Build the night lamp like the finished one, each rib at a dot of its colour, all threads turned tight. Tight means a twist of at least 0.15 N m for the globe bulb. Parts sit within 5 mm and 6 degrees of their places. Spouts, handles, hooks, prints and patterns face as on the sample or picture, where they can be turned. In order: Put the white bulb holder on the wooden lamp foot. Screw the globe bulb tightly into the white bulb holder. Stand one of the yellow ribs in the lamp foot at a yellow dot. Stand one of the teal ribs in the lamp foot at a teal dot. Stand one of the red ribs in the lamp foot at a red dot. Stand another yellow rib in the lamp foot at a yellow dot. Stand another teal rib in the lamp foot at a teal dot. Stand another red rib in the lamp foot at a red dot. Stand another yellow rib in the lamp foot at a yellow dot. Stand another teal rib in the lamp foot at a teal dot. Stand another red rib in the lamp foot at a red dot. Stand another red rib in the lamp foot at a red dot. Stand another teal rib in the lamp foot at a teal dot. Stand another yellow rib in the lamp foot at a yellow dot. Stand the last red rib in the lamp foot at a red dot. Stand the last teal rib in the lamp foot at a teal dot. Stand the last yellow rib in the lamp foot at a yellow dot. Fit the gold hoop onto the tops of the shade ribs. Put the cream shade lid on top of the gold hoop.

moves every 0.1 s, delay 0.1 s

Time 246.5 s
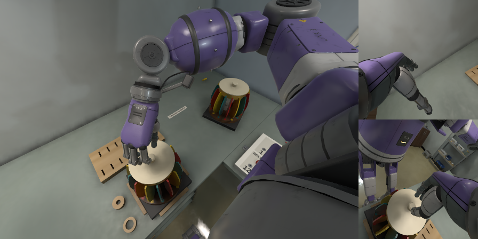C549 R484577293500600498469498405033t515522625i521571626m503571626r488568622e558522337 L387535263500600500565500424096t515512623i521394624m504394625r487393622e391529182 E459549

R504452503500501500500r500515500e507483496
R509461508500502500500i500507499e512485494
R519475516500504499500e523495492
R528486524501507499500
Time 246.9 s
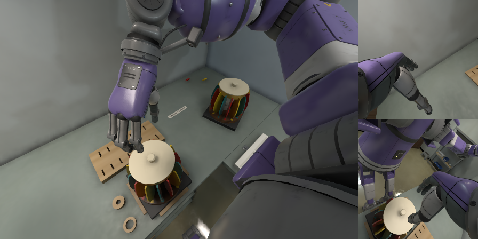C549 R485557295499600498467498405066t515506625i521588626m504588626r488588622e562515335 L387535263500600500565500424096t515512623i521394624m504394625r487393622e391529182 E459549

R535495530501509500500
R539500533501509500500
R534506529501508499500
R527512524501507499500
